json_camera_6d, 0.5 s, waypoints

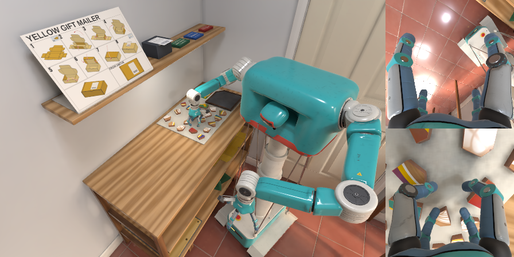R 17 -41 1462, 5 75 66, -86 37 -35, 56, tips 0 -35 123, 35 0 123, 0 35 123, -35 0 123. L 198 347 870, 5 75 66, -63 -49 60, 126, tips 0 73 123, 73 0 123, 0 -73 123, -73 0 123. Base. Camera 1797, -5 -75 -66
{"right": {"position": [0.017, -0.041, 1.462], "rotation": [0.506, 0.553, -0.662, -0.861, 0.369, -0.350], "gripper": 0.056, "thumb": [0.000, -0.035, 0.123], "index": [0.035, 0.000, 0.123], "middle": [0.000, 0.035, 0.123], "ring": [-0.035, 0.000, 0.123]}, "left": {"position": [0.198, 0.347, 0.870], "rotation": [-0.771, 0.450, -0.450, -0.635, -0.489, 0.598], "gripper": 0.126, "thumb": [0.000, 0.073, 0.123], "index": [0.073, 0.000, 0.123], "middle": [0.000, -0.073, 0.123], "ring": [-0.073, 0.000, 0.123]}, "base": [0.000, 0.000, 0.000]}

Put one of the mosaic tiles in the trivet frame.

{"right": {"position": [0.012, -0.044, 1.443], "rotation": [0.506, 0.553, -0.662, -0.861, 0.369, -0.350], "gripper": 0.056, "thumb": [0.000, -0.035, 0.123], "index": [0.035, 0.000, 0.123], "middle": [0.000, 0.035, 0.123], "ring": [-0.035, 0.000, 0.123]}, "left": {"position": [0.198, 0.347, 0.870], "rotation": [-0.771, 0.450, -0.450, -0.635, -0.489, 0.598], "gripper": 0.126, "thumb": [0.000, 0.073, 0.123], "index": [0.073, 0.000, 0.123], "middle": [0.000, -0.073, 0.123], "ring": [-0.073, 0.000, 0.123]}, "base": [0.000, 0.000, 0.000]}
